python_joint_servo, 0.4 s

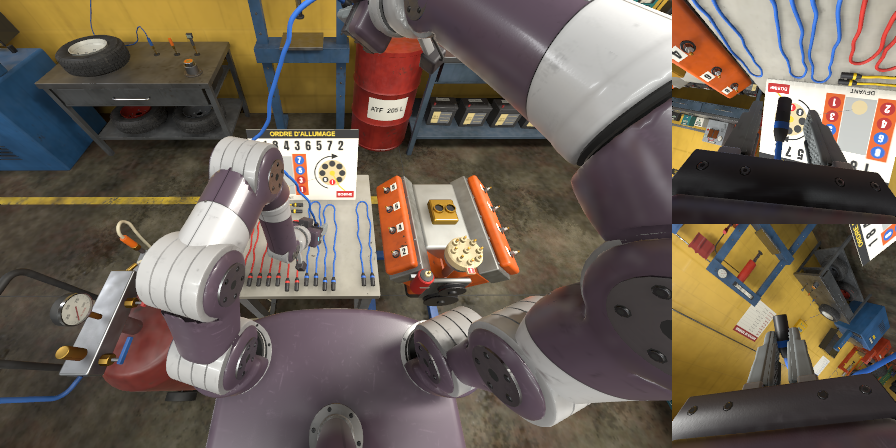R joints -21 -9 0 96 -1 23 -51, 495 -24 1595, 88 33 -34, -47 49 -74, 14. L joints -15 25 46 114 -7 -53 5, 450 65 1045, 69 -28 -66, 31 95 -7, 50. Torso joints 880. Base. Head 0 57. Camera 12 0 1742, 54 0 -84, 0 -100 0
right.servo_j([-0.366, -0.158, 0.004, 1.672, -0.011, 0.395, -0.889])
right.gripper.move(0.014)
left.servo_j([-0.257, 0.438, 0.797, 1.986, -0.117, -0.927, 0.082])
left.gripper.move(0.050)
torso.move(0.880)
base.move(0.000, 0.000, 0.000)
head.move(0.001, 0.999)

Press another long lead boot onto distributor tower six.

right.servo_j([-0.366, -0.158, 0.004, 1.672, -0.009, 0.395, -0.888])
right.gripper.move(0.000)
left.servo_j([-0.259, 0.436, 0.802, 1.989, -0.112, -0.938, 0.078])
left.gripper.move(0.000)
